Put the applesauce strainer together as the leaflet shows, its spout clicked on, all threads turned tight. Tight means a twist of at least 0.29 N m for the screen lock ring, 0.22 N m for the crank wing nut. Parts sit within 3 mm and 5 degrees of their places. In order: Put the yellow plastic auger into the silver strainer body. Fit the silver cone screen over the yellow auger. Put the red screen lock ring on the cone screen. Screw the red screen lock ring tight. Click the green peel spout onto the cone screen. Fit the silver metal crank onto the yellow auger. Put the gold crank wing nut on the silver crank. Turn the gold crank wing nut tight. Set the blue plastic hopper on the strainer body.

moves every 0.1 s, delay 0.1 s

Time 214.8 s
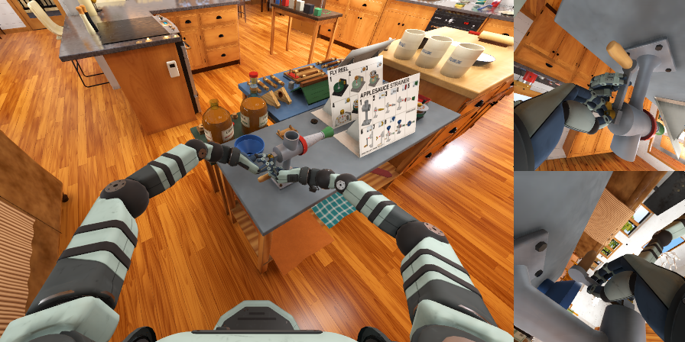C550 R515638375449526582415497448004t512531605i519547605m505548605r492537547e591603291 L510621373586499551455450574005t512471604i521453605m507455605r492466552e426586307 E500550

Lm499513492r500500498
Lt506470484i497518492r500500498
L499501499503500502500
L500501499513500508500i498519491r500499498
L500500498523499514500
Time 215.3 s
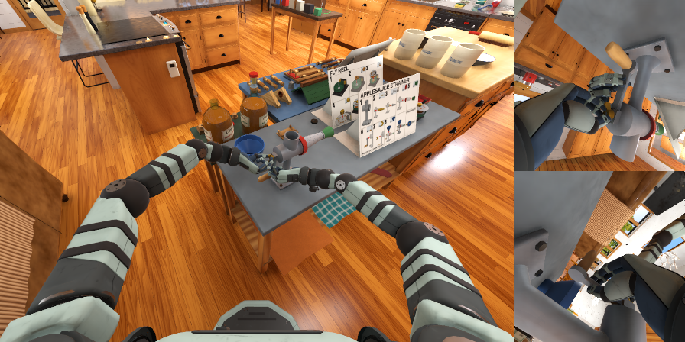C550 R515638375449526582415497448004t512531605i519547605m505548605r492537547e591603291 L510621373586499551456448573004t511470603i517451606m504456604r492466549e426585307 E500550

L499500498530499518500
L499501499533499520500i497521490m500508495r500499499
L499501499534500521500t505474487i497519491m500506496
L499501500533500521500t505471484i497520490m500508495
L498500501533499520500e496492499
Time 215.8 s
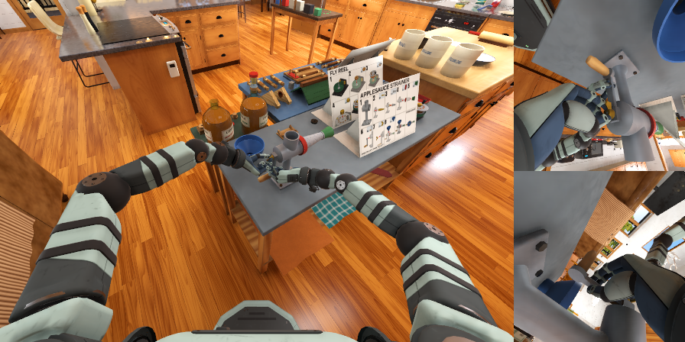C550 R515638376449526582415497448004t512531605i519547605m505548605r492537547e591603291 L510621373586499551479408533001t513470603i521451606m505460602r492464547e419577307 E500550

L498500501534499520500
L499500500533500520500i498521490
L499500500531500518500
L499499500527500515500
L499499500522499513500
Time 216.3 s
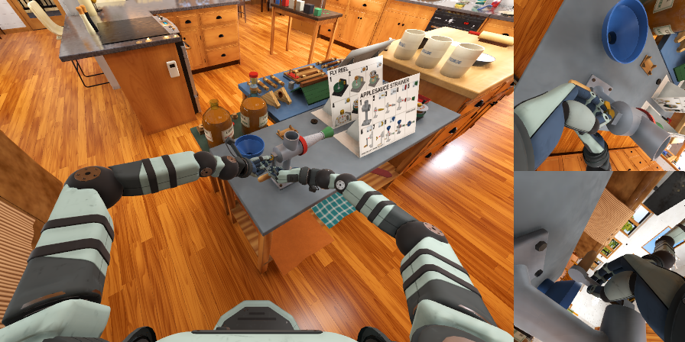C550 R515638376449526582415497448004t512531605i519547605m505548605r492537547e591603291 L510621373586499552515405474001t513470603i518450606m504462601r492464547e418574306 E500550

L499499500519499511500
L499499500515500509500
L499498500508500505500
hold
hold
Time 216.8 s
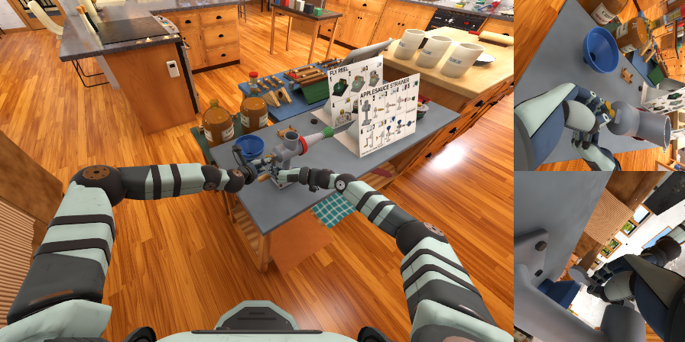C550 R515638375449526582415497448004t512531605i519547605m505548605r492537547e591603291 L510621373585500552532421447001t513470603i519450606m504462601r492464547e420574307 E500550

L499498500506500502500
L499499500512500506500
L499498500514500508500
L499498500513500507500
Rt501518493i499489495 L499498500508499504500t503472485
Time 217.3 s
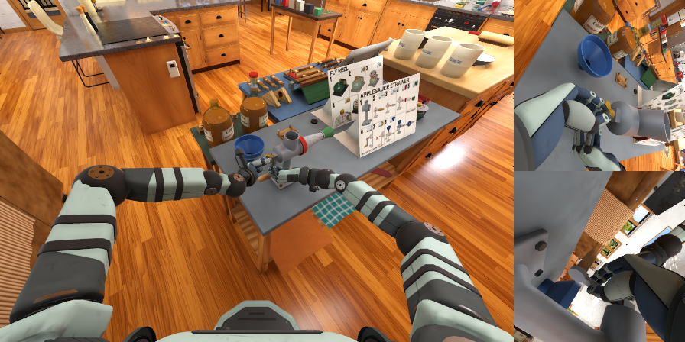C550 R515638375449526582415497448004t512531605i519547605m505548605r492537547e591603291 L510622373585500552538432437001t513469603i519450606m504462601r492464547e421574307 E500550

hold
L499498500501500500500
hold
hold
L500498500505500502500
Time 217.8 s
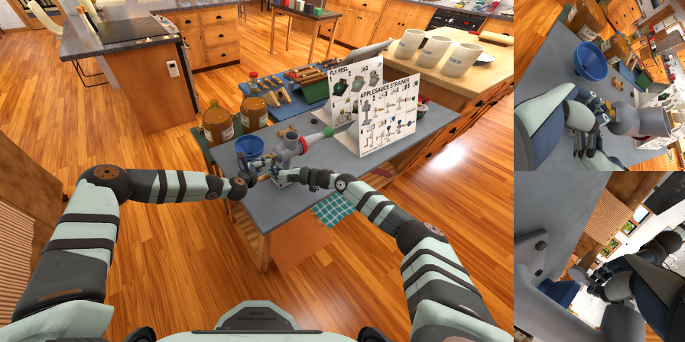C550 R515638375449526582415497448004t512531605i520547605m505548605r492537547e591603291 L510622373585500552541439433001t513469603i519450606m504462601r492464547e423574308 E500550

R499499498500500500500 L500498500510500505500
L500498500512500507500
L500498499511500506500
L500498499507500504500
L500498499503500501500t501475488i498520491m500505497r500499500
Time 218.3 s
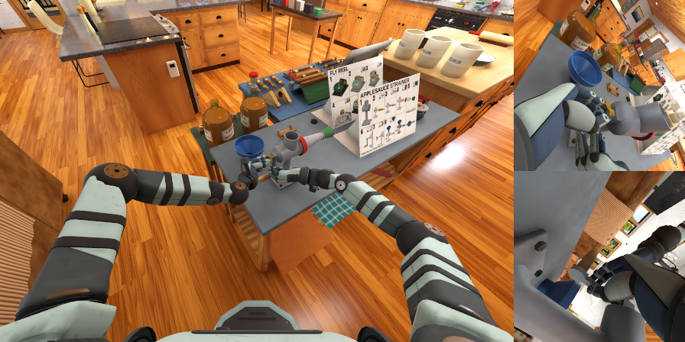C550 R515638375449526582415497448004t512531605i520547605m505548605r492537547e591604291 L510622373585500552546454424001t513469603i519450606m504462601r492464547e426574309 E500550

Lt500480491i498517492m500503498
Lt501477489i498519491m500504497
Lt500479490i499519491
L500498500502500501500t501480491i497515493m500504497
L499496499507500503500t504480492i494508497m500507496
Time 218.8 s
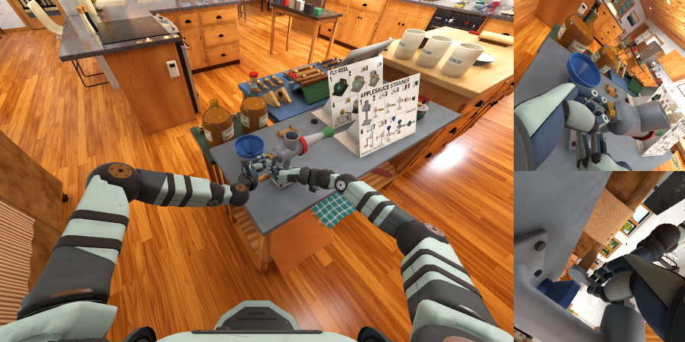C550 R515638375449526582415497448004t512531605i520547605m505548605r492537547e591604290 L510622373585499552547456423000t510469603i525454604m504459602r492463547e427574309 E500550

L499497499511500506500t506479491i494508497m501509495
L500498499512500507500t507482493i495509496m502507497
L500498499510500506500t507481492i495513494e512503503
L500498499506500503500t507478490i496516493m501509495
Lt507474488i496519491m500511493
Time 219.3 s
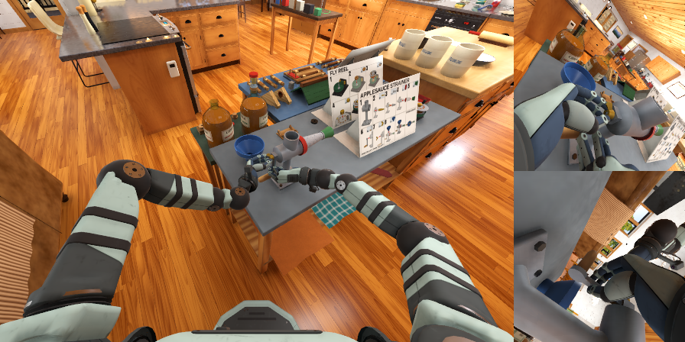C550 R515638375449526582415497448004t512531605i520547605m505548605r492537547e591604290 L510622373585499552550474417001t510469603i520451605m504459603r492463547e432573310 E500550

Lt506473486m499512491
Li494515492m498513491
Lt508473486i495518491m499512492
L500499499503500501500t508476488i497518491m500510493
L501498499508500504500t507473486i497521489m499512491
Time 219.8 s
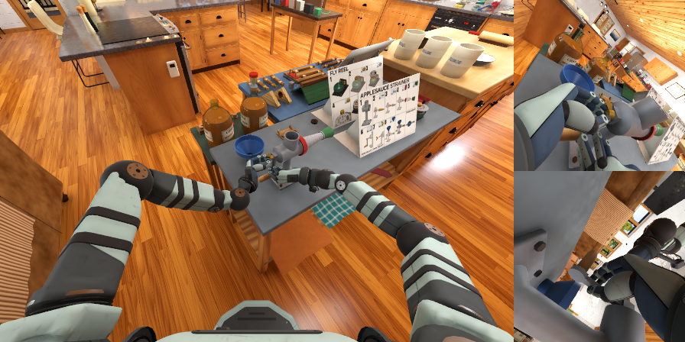C550 R515638375449526582415497448004t512531605i520547605m505548605r492537547e591604290 L510622373585499552551476417001t511469603i518451605m505459603r492463547e433574310 E500550

L501498499511500506500i495517492
L501498499512500507500t508476489i495513494m499511492
L501498499509500506500t509473486i496517492m499513491
R500500499t502518493m500494497 Lt505475485i498514493m499508495
L503498499t504474485
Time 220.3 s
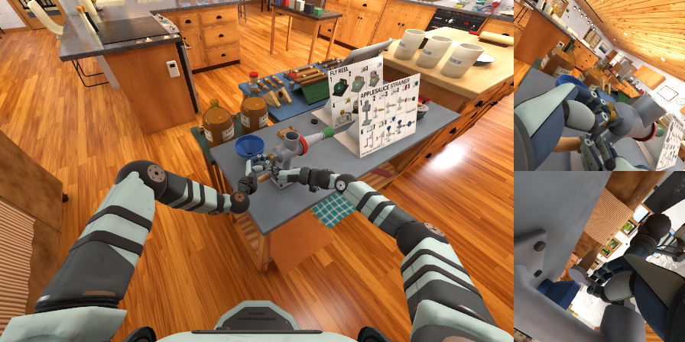C550 R515638375449526582415497448004t512531605i520546605m505547605r492537547e592604290 L510622373585499552552495415000t513466602i520456604m505461602r492463547e440574311 E500550

L503499499501500500500
hold
L503500499
hold
L503500499502501502500
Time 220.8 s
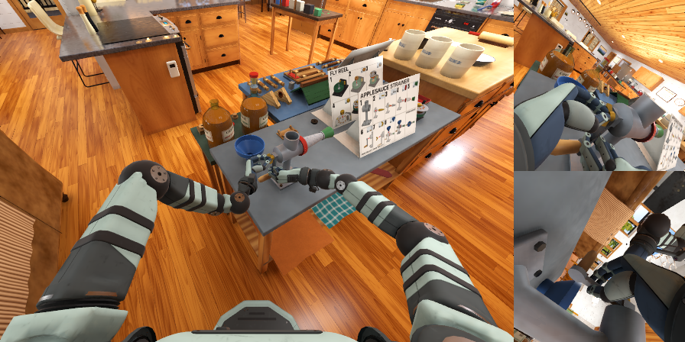C550 R515638375449526582415497448004t512530605i520546605m505547605r492537547e592604291 L510621374585498553553497415000t512466603i517455604m505461602r492463547e441575312 E500550

L503500499507501505500
L503500500511500507500
L503500499512500507500
L503500499509500506500
hold
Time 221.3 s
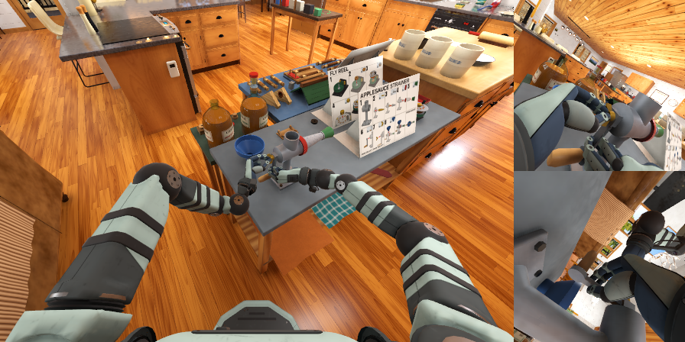C550 R515638375449526582415497448004t512530605i520546605m505547605r492537547e591604291 L509621373585498552552515416000t513466603i516455604m505461602r492463547e447577311 E500550

hold
L503500500500501500500t504474485m499507495
L503500501499503500500t502483492i501506497m499500499r500501502
L503500501498503500500t500504500i503491501m501484503r500503505
Rt503519493 L503500501498503500500t500521502i502483501m501472504r500501505
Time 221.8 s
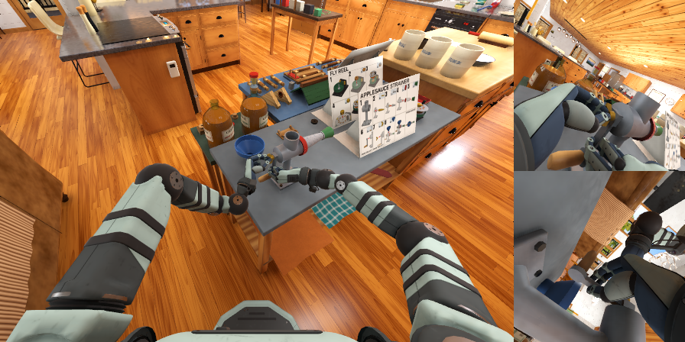C550 R515638376449526582415497448004t512530605i520546605m505547605r492537547e592604291 L510621374587499550550516415000t513466603i517454604m504460601r492464548e448577312 E500550

L503499502498503499500t499525502i503477502m501474504r500502506
R500499499 L503500501498503500500t500526501m500484501r500501505
L504501500497505500500t500524501i501493500m500495500
L500501501496505499500t500506500
L498500502495506498500t500497500
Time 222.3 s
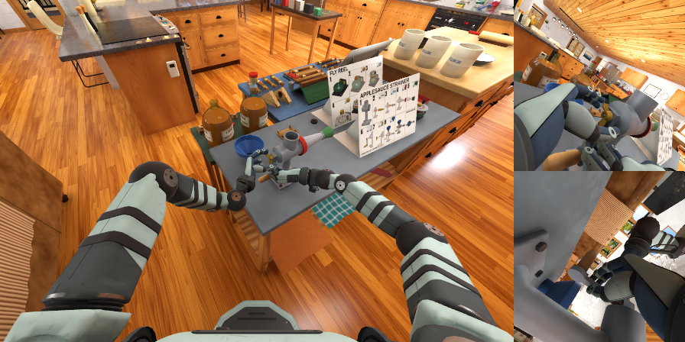C550 R515639375449526582415497448004t513530605i520546605m505548605r492537547e591604291 L510621375590500544544512411050t513495604i520432605m505432605r492467556e445575311 E500550

L497500502495506499500
L498500502495506499500t500496500
L499500501496506499500
L499499501497504499500
L499500500
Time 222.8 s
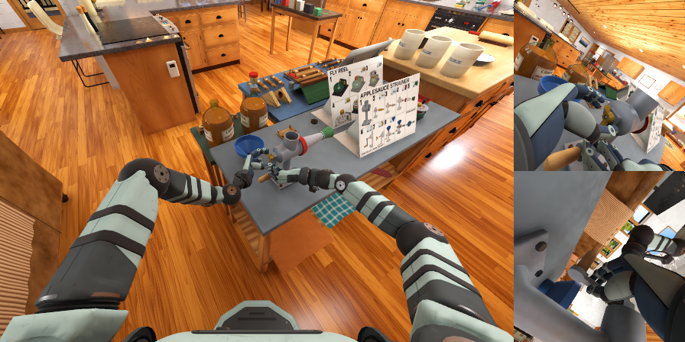C550 R515639375449526582415497448004t513530605i520546605m505548605r492537547e591604290 L510622376594501534534503406045t513489604i520432605m505432605r492467556e441573311 E500550

L499503500500501500500
L498507501
L496508503
L495507504
L495505505
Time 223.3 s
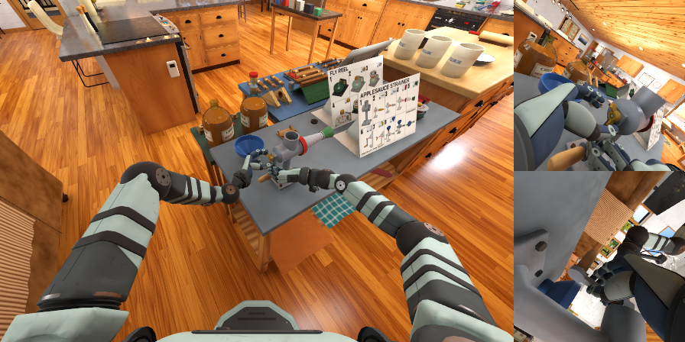C550 R515638375449526582415497448004t513530605i520546605m505548605r492537547e591604290 L509624378594501533533502406045t513490604i520432605m505432605r492467556e441575311 E500550

L494504507
L495501505
L496500501t497497500
L492499497t497496500
L488499492498499499500t497495500
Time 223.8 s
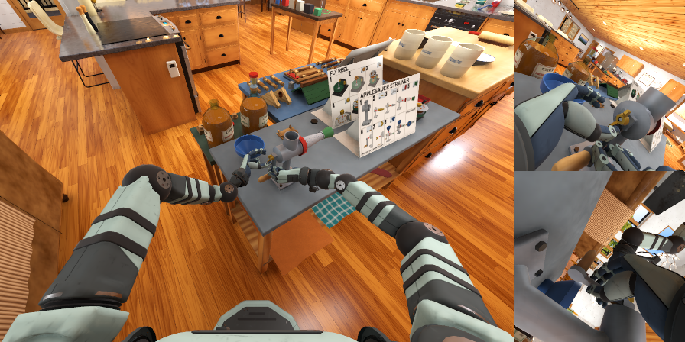C550 R515638375449526582415497448004t513531605i520546605m505548605r492537547e591604291 L508626380594501533533502406047t513492604i520432605m505432605r492467556e441578311 E500550

L490496488487496494500
L495493486475493488500t500495500
L503491484467491484500t501499500
L507490483462489482500t501501500
L507490485458491480500t501502500
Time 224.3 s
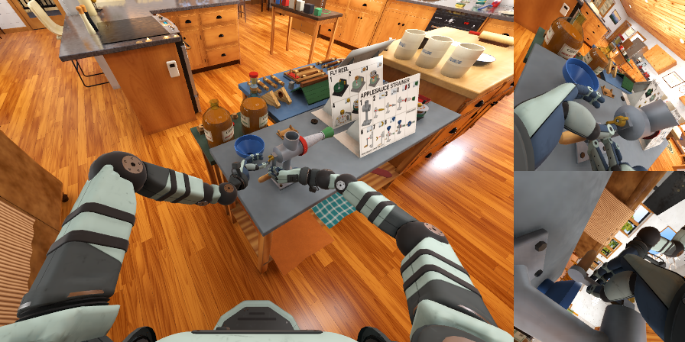C550 R515638375449526582415497448004t513530605i520546605m505548605r492537547e591604290 L505624375591499542539467414042t511487604i520432605m505432605r492467556e432567310 E500550

L503492489456493477500
L500497494454496476500
L499500497453498474500
L498500499453499473500
L499500499453500473500
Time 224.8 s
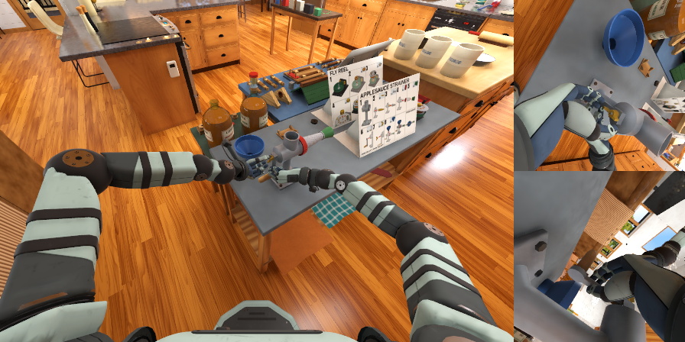C550 R515638375449526582415497448004t513530605i520546605m505548605r492537547e591604291 L507621371585500552511402483044t512489604i520432605m505432605r492467556e419562306 E500550

L499500499453500473500
L500500498455500473500
L501499499462500477500
L503499501473500483500
L504499500485500491500
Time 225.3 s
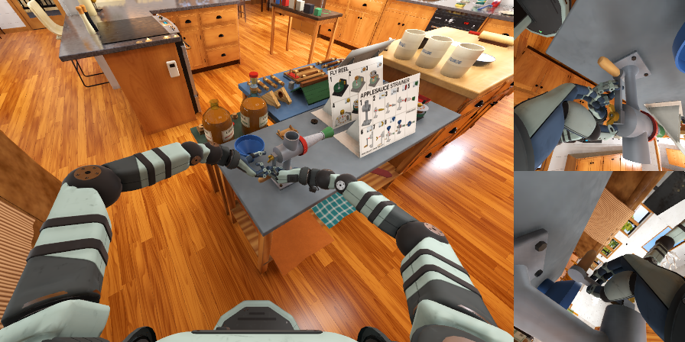C550 R515638375449526582415497448004t513530605i520546605m505548605r492537547e591604290 L507621371586502552467424557044t512489604i520432605m505432605r492467556e418573306 E500550

hold
L501499498499500499500
hold
Lt500499500i500501500
L499500499494500495500t500496500i500504500m500504500
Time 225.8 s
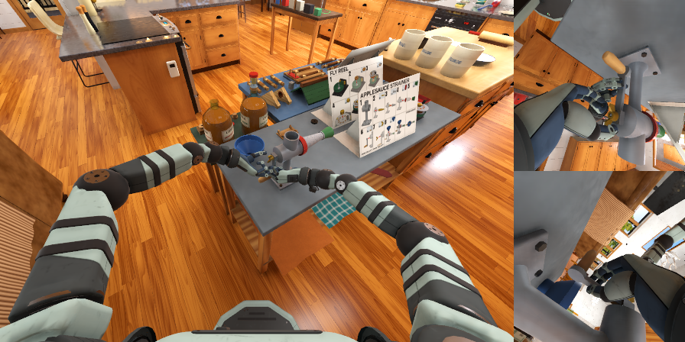C550 R515638375449526582415497448004t513530605i520546605m505548605r492537547e591604290 L508621371586501552463432563044t512489604i520432605m505432605r492467556e420577307 E500550

L498500500486500489500t500492500i500508500m500508500
L500500501486500490500m500510500
L504499502492500494500t500496500i500505500m500505500
L507499503t500497500i500505500m500504500
L508498503t500497500
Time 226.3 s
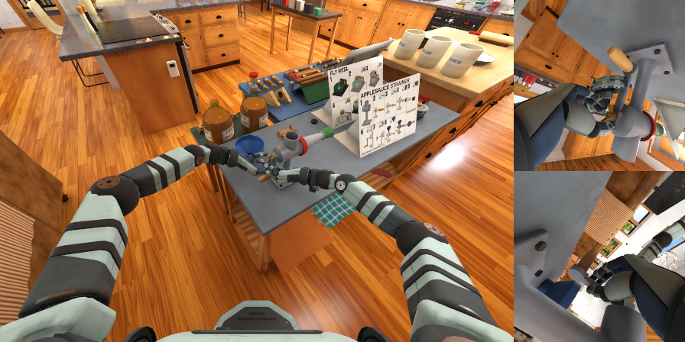C550 R515638375449526582415497448004t513530605i520546605m505548605r492537547e591604290 L509622373586500552455449574028t512481604i520440605m505442605r492467556e423582307 E500550

L505498501t501494499i499503499m500503499r500500499
Lt500501500i500501500m500501500
L499499499t500499500
Lt501493498i500504499m500503499r500499499
Lt500500501i500501500m500500501r500500501
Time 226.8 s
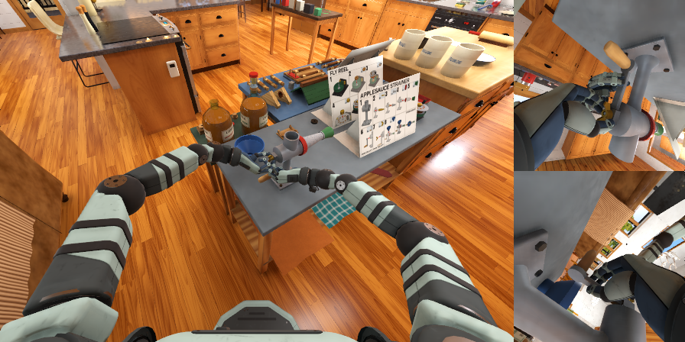C550 R515638375449526582415497448004t513530605i520546605m505548605r492537547e591604290 L511621374586499552455449574021t513478604i520444605m505444605r492467555e426582308 E500550

Lt500499500i500503500m500503500r500500501
Lt499498501i500503501m500504501
Lt500496500i500504500m500505500
Lt500496500i500505500m500505500
Lt500499500i500505500m500506500
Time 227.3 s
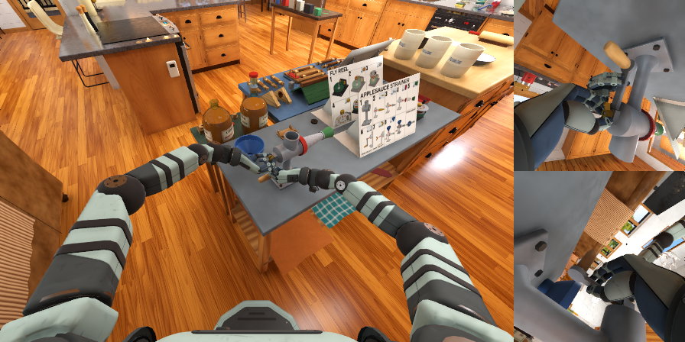C550 R515638375449526582415497448004t513530605i520546605m505548605r492537547e591604290 L511621374586499552455449573012t513474605i520449605m505449605r492466556e426582308 E500550

Lt500501500i500501500m500505500
Ri497488495m500495498 Lt500497499i499502499m500501499
Lt502483494i498508497m499506496r500500498
Lt503473489i498513495m499510494
Li498513495m499512494r500500497
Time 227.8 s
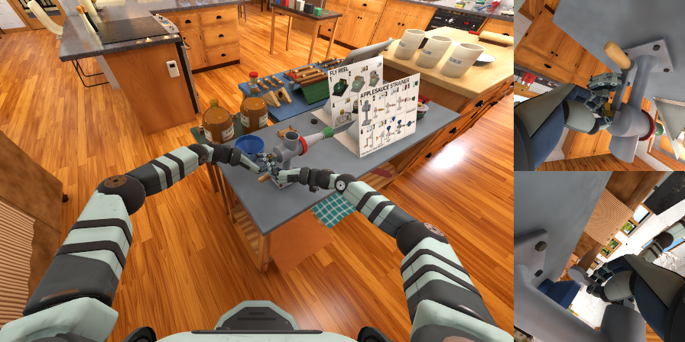C550 R515638375449526582415497448004t513531605i520546605m506548605r492537547e591604290 L511621374586499552455449574008t513472604i520451605m505453605r492466555e426582308 E500550

hold
Lr500500498
Li497513495r500500498
Lr500500498
hold
L500500499508500505500r500500498
L500500499519500512500
